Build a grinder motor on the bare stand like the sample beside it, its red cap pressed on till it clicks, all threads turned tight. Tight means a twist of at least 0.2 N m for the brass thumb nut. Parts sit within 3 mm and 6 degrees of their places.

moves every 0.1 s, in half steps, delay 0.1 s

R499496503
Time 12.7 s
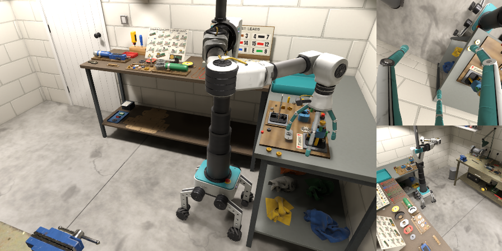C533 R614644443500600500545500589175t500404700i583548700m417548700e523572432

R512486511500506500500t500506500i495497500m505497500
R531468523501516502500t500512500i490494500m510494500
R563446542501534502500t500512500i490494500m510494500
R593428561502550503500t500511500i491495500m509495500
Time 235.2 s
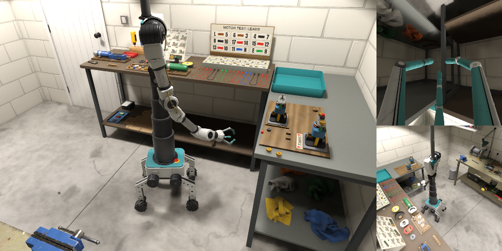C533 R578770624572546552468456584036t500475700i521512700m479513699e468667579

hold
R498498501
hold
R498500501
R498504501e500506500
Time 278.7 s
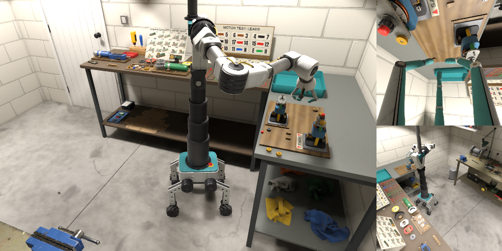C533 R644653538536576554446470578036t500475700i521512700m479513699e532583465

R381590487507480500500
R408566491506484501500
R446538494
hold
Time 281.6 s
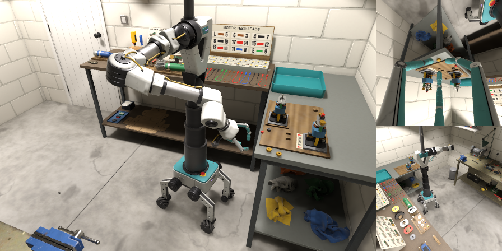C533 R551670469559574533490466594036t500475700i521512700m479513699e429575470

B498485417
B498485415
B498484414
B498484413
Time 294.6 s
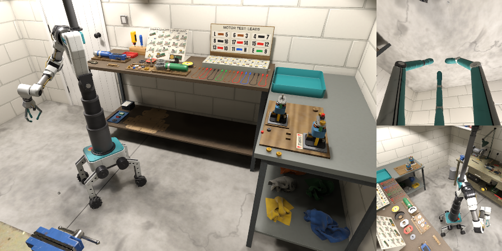C533 R193746670474594522408483465036t500475700i521512700m479513699e233664741

R502554499e506560501
R502552499e504558502
R504552499e504558502
R504550499e502556503
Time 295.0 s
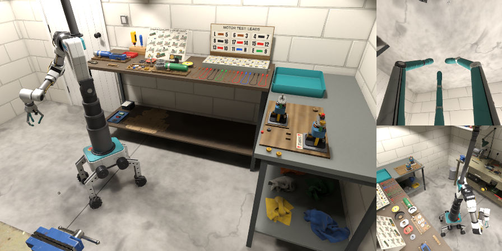C533 R193756670475594522408483465036t500475700i521512700m479513699e234674741

R504554499e504558502
R503552501e503558501
R503552501e501558502
R503552501e501558502
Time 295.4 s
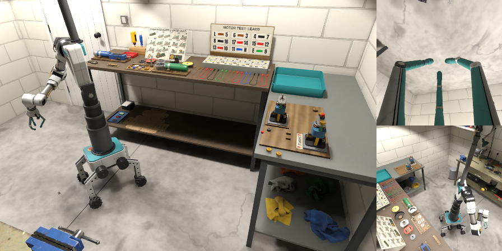C533 R194764670475594522408483465036t500475700i521512700m479513699e235682741

R503552501502500499500e501558502
R503552501e500556500
R502548499e500556500
R502552499e501556502
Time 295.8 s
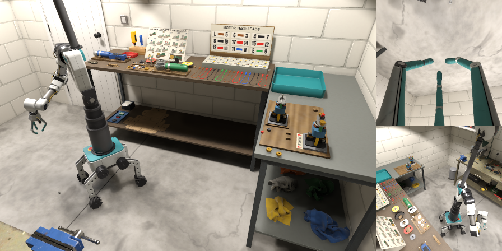C533 R194774670475594523408484465036t500475700i521512700m479513699e235694741

R502552499e502556503
R503550501e502554503
R503548501e502552503
R503546501e502552503
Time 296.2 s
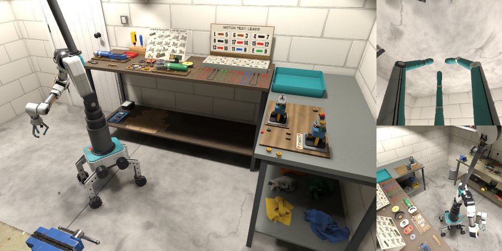C533 R194783670475594523408484465036t500475700i521512700m479513699e235704741

R503550501e501554502
R503548501e499554503
R502550499e499556503
R502552499e501556502
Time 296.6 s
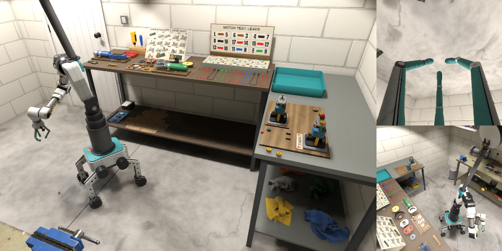C533 R194792670475594523408484465036t500475700i521512700m479513699e235713741

R502554499e503556501
R503550501e503554501
R502546499e501552502
R500546500e503552501
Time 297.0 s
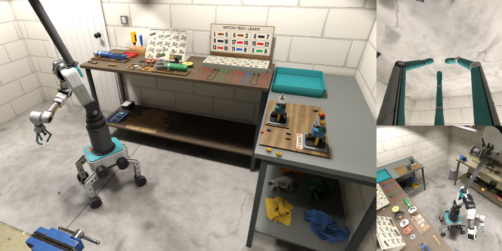C533 R194801670475594523408484465036t500475700i521512700m479513699e236723741

R500544500e503552501
R500546500e503552501
R502546499e503552501
R502546499e507554500
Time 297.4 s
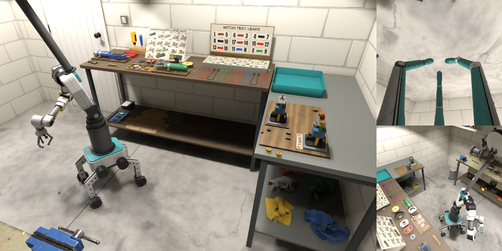C533 R194809670475594523408484465036t500475700i521512700m479513699e237732740

R502544499e509554499
R499540498e509554499
R499536498e507552500
R499528498499500503500e509546499
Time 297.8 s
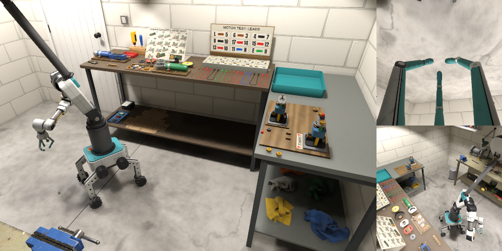C533 R194817670475594523408484465036t500475700i521512700m479513699e238741740

R499518498e513536498
R499508498e515524497
Re512514497
hold
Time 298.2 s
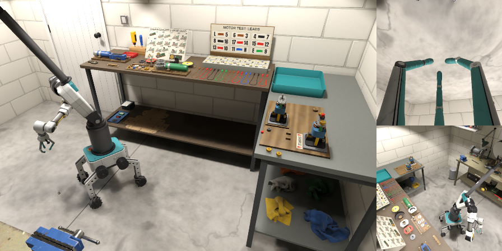C533 R193820670474594522408483465036t500475700i521512700m479513699e240746740

hold
hold
R505516490499498498500
R511538476497498495500
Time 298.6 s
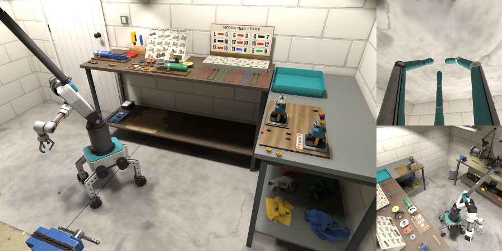C533 R193821669474594522408483465036t500475700i521512700m479513699e241747739

R519570459493496493500
R526594445491494489500
R532610436490492488500
R531614430490492488500
